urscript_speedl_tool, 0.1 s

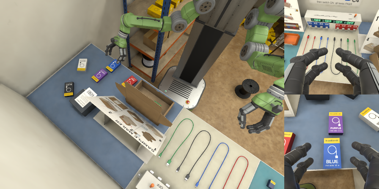R -169 873 661, -41 76 -50, -77 0 63, 84, tips 18 -50 147, 18 50 147, -18 49 147, -18 -50 147. L 435 619 142, -38 72 -58, -83 0 55, 15, tips 18 16 147, 18 -16 146, -18 -16 147, -18 16 147. Base. Camera 1763, 2 91 41, 100 -2 0

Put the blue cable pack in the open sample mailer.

speedl(in_tool([-0.023, 0.000, 0.095, 0.00, 0.00, 0.00]), a=5) # right
rq_move(105) # right
set_thumb([0.000, 0.031, 0.000]) # right
set_index([0.000, -0.027, 0.000]) # right
set_middle([0.000, -0.021, 0.000]) # right
set_ring([0.000, 0.027, 0.000]) # right
speedl(in_tool([0.000, 0.000, 0.000, 0.00, 0.00, 0.00]), a=5) # left
rq_move(224) # left
set_thumb([0.000, 0.000, 0.000]) # left
set_index([0.000, 0.000, 0.000]) # left
set_middle([0.000, 0.000, 0.000]) # left
set_ring([0.000, 0.000, 0.000]) # left
set_base([0.000, 0.000, 0.00])
